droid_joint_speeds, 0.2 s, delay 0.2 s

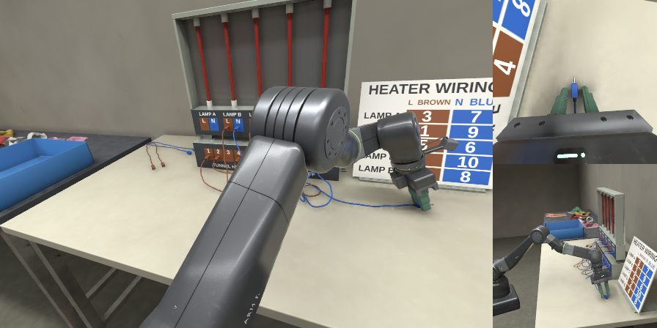R joints 38 62 41 -21 63 59, 576 -577 18, 0 -42 -91, -100 0 0, 27. Torso joints 322. Base. Camera 45 -176 430, 89 8 -45, 5 -99 -9

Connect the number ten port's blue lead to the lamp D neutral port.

[0.00, 0.00, -0.01, 0.00, 0.02, 0.01, 1.00, 0.000, 0.000, 0.000, 0.00]
